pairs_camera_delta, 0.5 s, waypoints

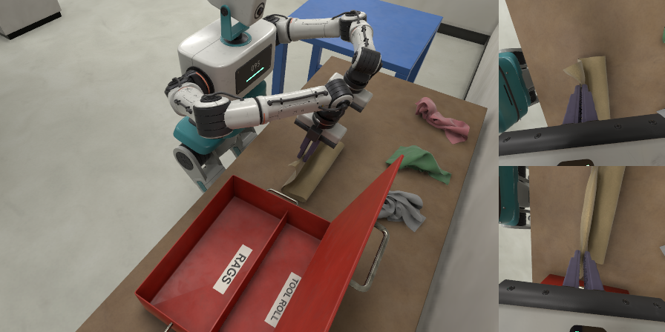R 165 -32 1029, -18 54 82, 80 57 -20, 9. L 268 -143 1124, -18 54 82, 80 57 -20, 3. Base. Camera 904, 1 -65 -76

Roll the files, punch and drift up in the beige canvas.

R: position x=+41 y=+31 z=-8 rotation rx=-0.7 ry=+1.0 rz=-0.9 grip=+1 | L: position x=+42 y=+31 z=-9 rotation rx=-1.2 ry=+1.2 rz=-1.0 grip=-3 | base forward=+0 left=+0 turn_left=+0.0
